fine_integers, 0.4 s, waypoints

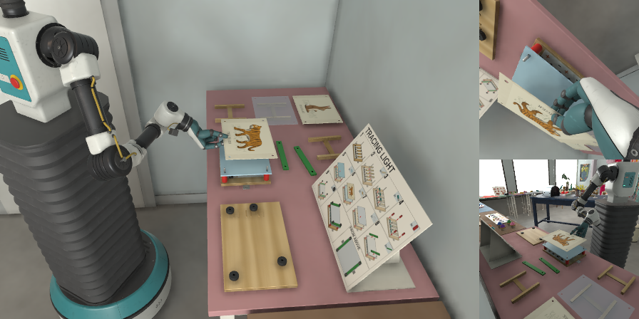R 283 -501 119, 52 -86 1, -4 -4 -100, 0, tips 15 39 124, 23 52 125, 7 51 125, -10 43 56, -22 42 51. Base. Camera -675 -1064 906, 69 36 -62, 47 -88 1
28328,-50082,11944,-5861,19050,-19611,0,1460,3946,12355,2312,5220,12464,656,5089,12455,-1004,4341,5564,-2194,4231,5071,0,0,0

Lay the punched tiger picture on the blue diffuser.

28382,-50184,11950,-5852,19059,-19600,0,1464,5042,11955,2298,4987,12382,600,4621,12244,-1017,4369,5552,-2158,4230,5065,-503,1759,-162
